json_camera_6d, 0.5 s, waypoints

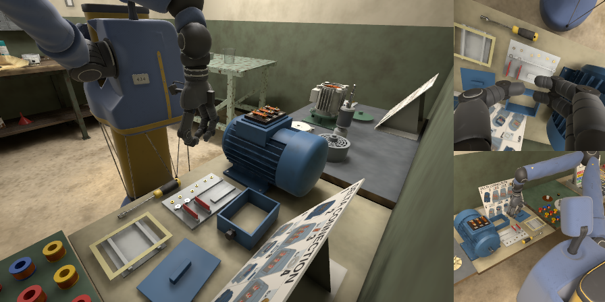R -82 -29 656, -3 86 50, 46 -44 78, 14, tips 0 -19 158, 15 18 160, -15 17 160. Camera 534, 2 -86 -51
{"arm": {"position": [-0.082, -0.029, 0.656], "rotation": [-0.890, -0.253, 0.380, 0.456, -0.436, 0.776], "gripper": 0.014, "thumb": [0.000, -0.019, 0.158], "index": [0.015, 0.018, 0.160], "middle": [-0.015, 0.017, 0.160]}}

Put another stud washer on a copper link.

{"arm": {"position": [-0.158, 0.113, 0.680], "rotation": [-0.984, -0.116, 0.133, 0.172, -0.478, 0.861], "gripper": 0.014, "thumb": [0.000, -0.019, 0.158], "index": [0.015, 0.018, 0.160], "middle": [-0.015, 0.017, 0.159]}}
